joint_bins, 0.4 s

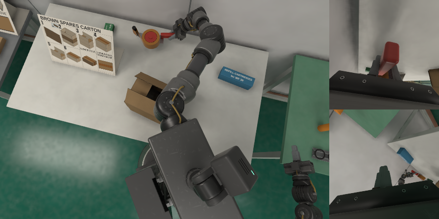R joints 40 44 -51 107 -28 -3 7, 575 -107 223, 47 84 -29, -67 12 -73, 0. L joints 80 31 127 58 35 40 -39, 308 759 70, -55 26 -80, -42 -91 0, 22. Torso joints 790. Base. Camera -12 103 1271, 8 20 -98, 92 -40 0

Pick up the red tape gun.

128 128 128 128 128 128 128 0 130 127 125 132 129 127 127 0 128 128 128 128
